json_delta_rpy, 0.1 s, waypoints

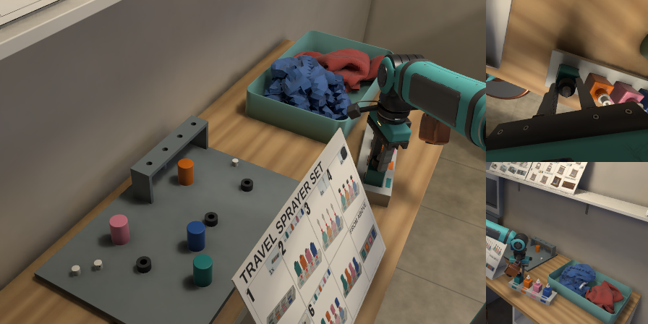R 415 -326 98, 0 0 -100, 81 -59 0, 34. Base. Camera 78 595 824, 48 -61 -63, -75 -65 5

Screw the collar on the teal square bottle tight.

{"arm": {"position": {"x": -0.1, "y": -0.3, "z": 0.0}, "rotation": {"roll": -0.1, "pitch": 0.0, "yaw": -10.4}, "grip": 0.20}, "base": {"forward": 0.1, "left": 0.0, "turn_left": 0.0}}
